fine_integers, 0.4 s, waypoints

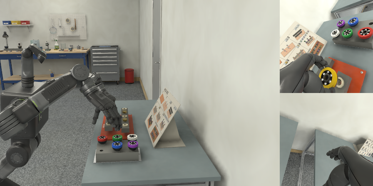R 474 -431 321, 0 0 -100, 88 -47 0, 96, tips 15 -12 123, 21 106 124, 4 106 125, -13 107 122, -28 104 102. L 449 168 160, 1 0 -100, -83 56 0, 48, tips 14 -15 124, 24 -78 125, 6 -78 125, -10 -43 56, -22 -41 51. Base. Camera 535 -1391 706, 7 96 -26, 100 -8 -1
47419,-43105,32072,-26904,-16124,13,9600,1496,-1204,12306,2111,10565,12424,395,10633,12532,-1254,10668,12163,-2814,10436,10223,44899,16764,15964,-14637,27727,-7,4812,1390,-1476,12431,2409,-7759,12536,572,-7816,12539,-988,-4272,5556,-2179,-4145,5069,0,0,0

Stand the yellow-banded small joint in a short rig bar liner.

47406,-43094,32083,-26895,-16119,3,9600,1492,-1200,12307,2112,10562,12425,393,10631,12533,-1256,10665,12164,-2816,10434,10224,44824,16754,15107,-14643,27718,-27,3368,1571,-4161,11835,2289,-6431,12246,576,-6334,12138,-999,-4294,5520,-2123,-4097,5109,-1,16,3
